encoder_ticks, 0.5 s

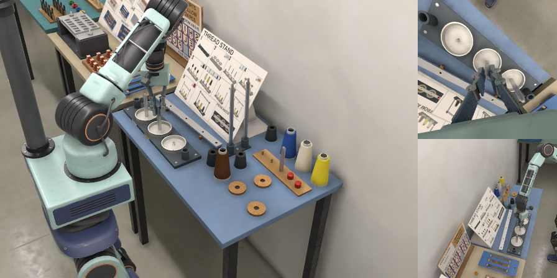R joints -18 56 41 97 -48 47 -155, 382 384 110, 0 0 -100, -84 55 0, 13. Torso joints 438. Base. Camera -187 -1024 1151, 38 69 -62, 87 -49 0
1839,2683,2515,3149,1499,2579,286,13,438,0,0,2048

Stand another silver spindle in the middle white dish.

1744,2631,2373,3148,1655,2518,877,0,438,0,0,2048
